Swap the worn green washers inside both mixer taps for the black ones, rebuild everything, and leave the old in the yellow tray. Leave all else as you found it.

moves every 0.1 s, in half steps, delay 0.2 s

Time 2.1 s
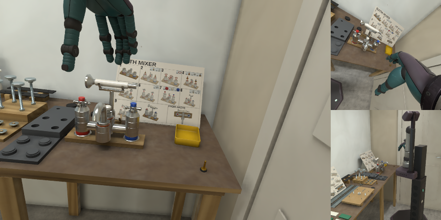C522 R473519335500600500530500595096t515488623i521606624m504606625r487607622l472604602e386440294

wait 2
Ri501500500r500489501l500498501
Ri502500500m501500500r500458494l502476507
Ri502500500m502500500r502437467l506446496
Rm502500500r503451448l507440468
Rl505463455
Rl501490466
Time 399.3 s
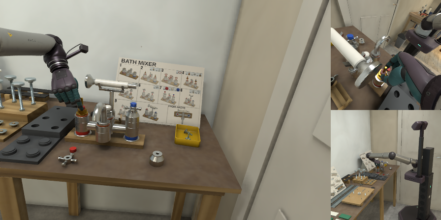C522 R435574415535593511539496408007t515531624i515561626m507545562r490543556l478542551e393519347

R503500497500488500500t500495500i500504500
R503500497500484500500
R501498496500472500500t499497500
R502498494500454500500
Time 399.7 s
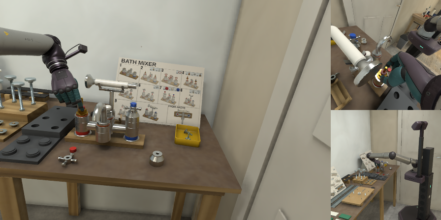C522 R435574415534593513544496411014t515526624i515565626m507545562r490543556l478542551e391518346

R505498493500430500500
R507496492500406500500t500501500i499502499m500499503r500499502l500499501
R510498491500386500500
R510496491500374500500i500502500m500499505l500499501
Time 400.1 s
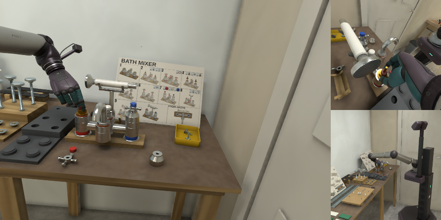C522 R435574415528593522570496429015t514525624i515566625m507545563r490542557l478542551e384511336

R510498491501370498500t501500501m500500502r500500502l501498503
R511498493501368498500m500498504r500499506l501498506
R510500495501368498500m500498504
R510500497500368500500r500499504
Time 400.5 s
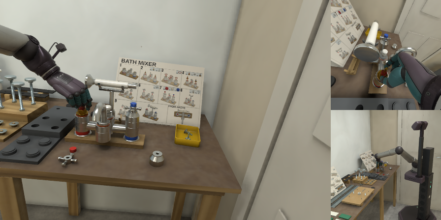C522 R436574415508593535599496488015t515526624i515568625m507543567r490541560l478539555e383495319

R507500498502378501500m499500502r500500502l500500502
R507498498502400501500m499501502
R504496499504422499500r500500501
R504494501504438499500t499501499e620456498
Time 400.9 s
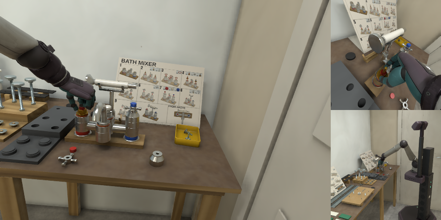C522 R437575415484594531586497551015t516525625i515568625m506542571r490540565l478539559e401479312

R504494501502444501500m500501501
R504494501502448501500m500501501e629474501
R506494502502450501500m500501501
R504494501502454501500
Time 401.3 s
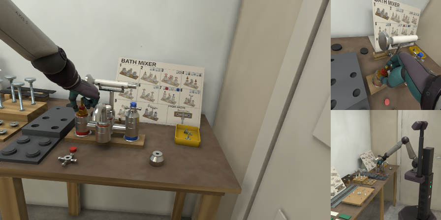C522 R437575415475594525565497576015t515526624i515568625m506543572r490540565l478539559e421472313

R506494502502456501500t500500501e632498500
R506492502502460501500
R504492501502472501500
R502492501
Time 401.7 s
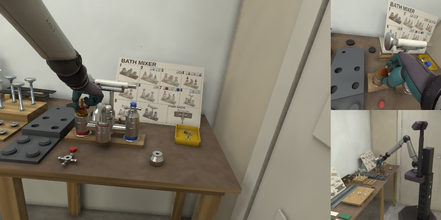C522 R437575416470594518545497589016t515525625i515568625m506543573r490540565l478539559e440471313

hold
hold
Rm500500501
hold
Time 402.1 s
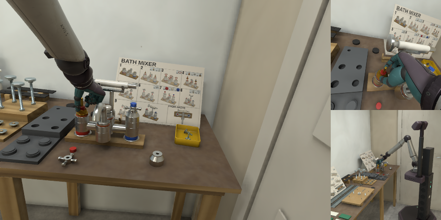C522 R437574416469594517538496592016t515525625i515568625m506543573r490540565l478539559e446472312

Rt500507500i500495500r500500501
hold
Rt500502499i500495500
Ri500495500
Rt500500499i500495500
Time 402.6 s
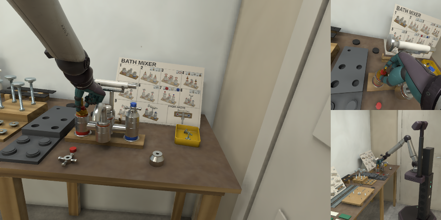C522 R437574416469593517538496592011t515528625i515564626m506543574r490540566l478539559e446472312

Ri501494500
Ri501493500
Rt500505499i501494498
Rt501510498i502490496m500500498r500500497l501500498
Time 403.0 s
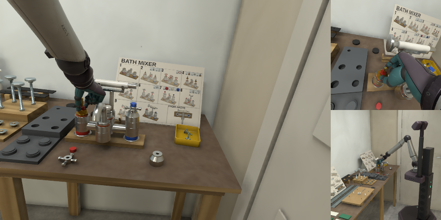C522 R437574416469593517539496592009t515527624i516560626m506543574r490540566l478539559e446472312

Rt501515496i502485494m500500497
R499500496500504500500m500500497r500500497l501501497
R499502496500516500500t501514496i502484494m500500497r500500497
R500502494500528500500i503485495m500500497r500500497l501500498
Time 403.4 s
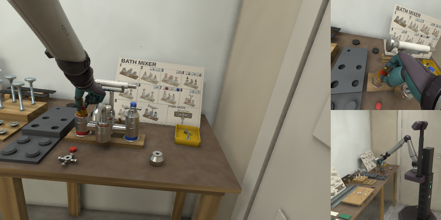C522 R437574416469593517539496592006t515530624i516559626m506543571r490540564l479539557e446472312

R500502494500538500500m500500497r500500497l500500498
R498502493500542500500
R498502495500546500500m500500497r500501497l500500498e370510501
R498500495500546500500
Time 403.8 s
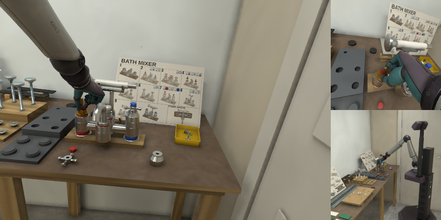C522 R437574416471593521551496586006t515530624i517560626m506544568r490540560l479540554e431471312

R498500495500548500500m500500497r500501498l500501498
R498500495500548500500
R496502494500564500500t503512497m500501498r499501498e364548501
R494502494501586498500
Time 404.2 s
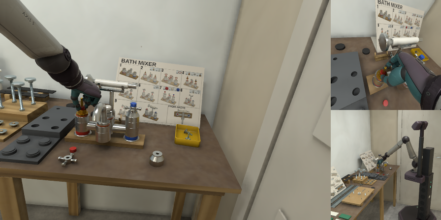C522 R437574415477593527570497571006t514531624i517560626m506544565r490541558l479540552e413474312

R491500495501606498500m500501499r500501499l500501499e338592513
R489500496501616496500
R488500498501622498500
R487500500501622498500t503514496r500501499
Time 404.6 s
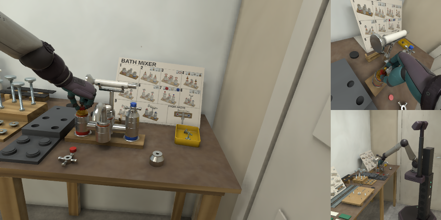C522 R437574415490594534594497534007t515530624i517559626m506545563r490542556l478541551e390485313

R489500500501624498500
R489500502501622498500
R490500505501622498500
R492500506500622500500t505513496
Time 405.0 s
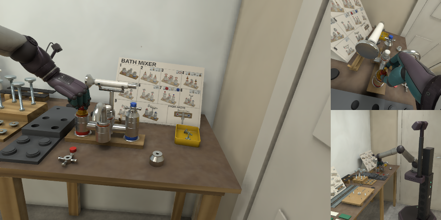C522 R436574415514593533595497470007t514530624i517559626m506545563r490543556l478542551e380502324

R494500506500612500500
R496500505500598500500
R497500503498568499500
R499500502499540502500
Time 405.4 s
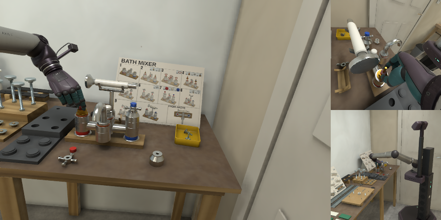C522 R435574415531593519559496419006t514531623i517560626m506545563r490543555l478542551e387516342

R502500501499518502500t506512497
R503500499
hold
hold
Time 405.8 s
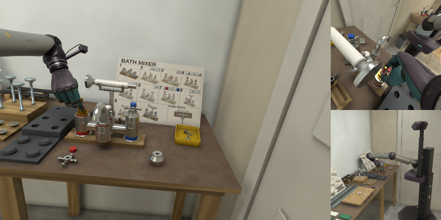C522 R435574415535593510539496408007t515531624i517560626m506545563r490543555l478542551e392520348

R503500499500496500500t503508498i501490497
R503500499500492500500t500502499i500498499
R503500499500490500500t500498500i500502500
R503500499502490501500t500496500i500504500
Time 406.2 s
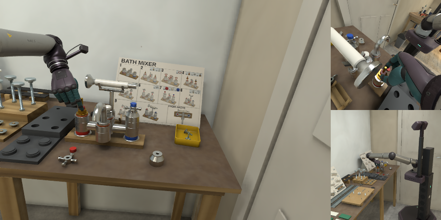C522 R435574415534593510539496408007t516530624i517560626m506545563r490543555l478542551e392520347

R503498497502486501500t500493500i500508500m500500501r500500501l500500501
R503498497502478501500t500492500i499509499m500498504r500498504l500498504
R504498495500462500500t499496500i498507499m500500506r500497505l500499503
R505498493500442500500t500502501i499501500m500500506r500498506l501498505
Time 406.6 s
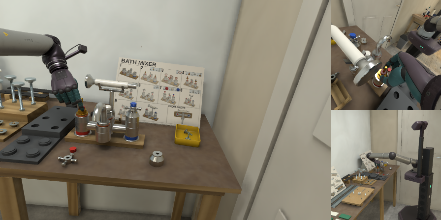C522 R435574415533593513545496411016t515525624i517566626m506545564r490543556l478542551e390518345

R505498491500416500500m500500506l500500503
R508496490501392498500i500498500m500499504l500500503
R510496491501378498500t500501500m500499503r500500502l500500502
R512498491501370498500m500500502r500500502
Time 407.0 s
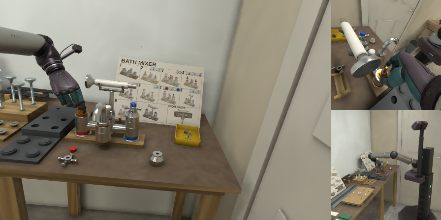C522 R435574415527593523571497429017t515525625i516570626m506544572r490540563l478540557e382510334

R511498493500368500500r500500502
R510500495500368500500r500500502l501500501
R510500497500368500500
R509500499502372501500t499500500
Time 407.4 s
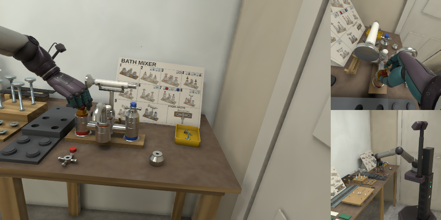C522 R436574415507593535599497490016t516525625i515569625m506543574r490540565l478540558e383493317

R507498498503390499500l500499501
R504496499504414499500
R503494499504432499500
R504494501502442501500t499501499e623462501
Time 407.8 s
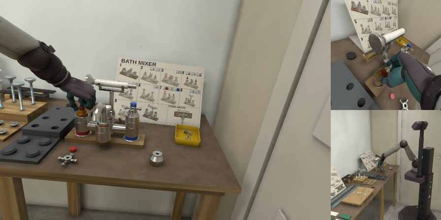C522 R437575415484594531585497552017t516524625i515569625m506543574r490540566l479539560e404477312

R504494501502446501500
R506494502502450501500
R506494502502454501500
R506494502502456501500t500501500
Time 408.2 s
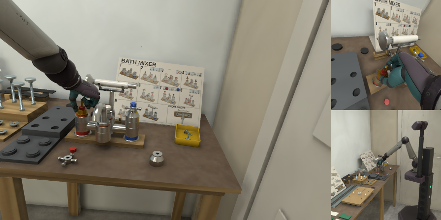C522 R436575415475594525564497577016t515525624i515569625m506543574r490540566l479539560e423472313

R503492503502456501500
R504490501502466501500e601504498
hold
hold
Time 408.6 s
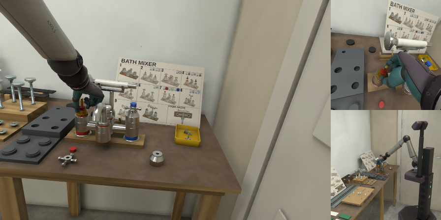C522 R437575416470594518544497590016t515525624i515569625m506543574r490540566l479539560e443471313

hold
hold
R501500498
Rt500502501i499497500
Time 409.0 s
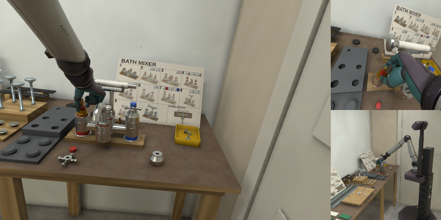C522 R437574416469593517538496592015t515526624i515569625m506543574r490540566l479539560e446472312

Rt500503501i499495500
Rt500504500i500495500
Rt500506500i501494500
Rt500501500i501494500
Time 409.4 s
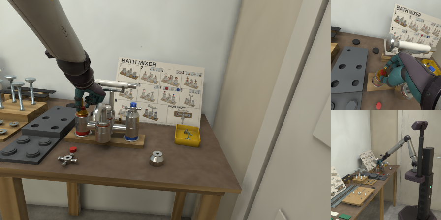C522 R437574416468593517538497592011t515528625i515565626m506543574r490540566l479539560e446472312

Ri500494500
Rt500503499i500498499
Rt501510498i501494498m500500499r500500499l500501499
Rt501513497i501491497m500500497r500500497l501500497
R501500498500510500500i502490497l501500497
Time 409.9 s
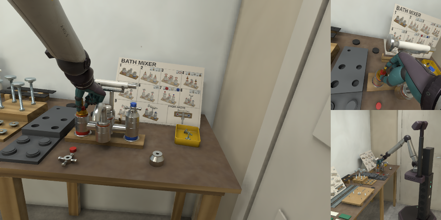C522 R437574416468593517538497592008t515529625i515561626m506544574r490540566l479539560e446472312

R499502496500522500500t501513496i502488496m500500497r500500497l501500497
R498502495500534500500m500500497r500500497l500500497
R498502495500540500500t501514496i501488496m500500497r500500497
R498500495500544500500t502515496i502486496m500500497r500500497l500500498e371508499
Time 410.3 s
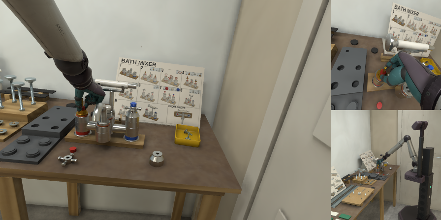C522 R437574416470593519546497589006t514531624i516560625m507544570r491540562l479539556e439471313

R498500495500546500500t502516495i502486495m500500497r500500497l501501498
R498500495500548500500t503516495m500500497l501501498e372524497
R498500495500548500500m500500497r499501498l500501498
R498502495501554498500m500500497e375538498
